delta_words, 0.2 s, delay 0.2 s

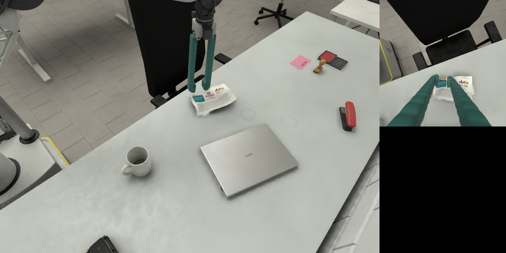R 68 703 784, 0 100 -1, 95 0 30, 39. Camera 1535, 3 79 61, 100 -4 0

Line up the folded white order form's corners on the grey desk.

R right 14 up 11 away 4 tipaway 1 cw 9 close 3
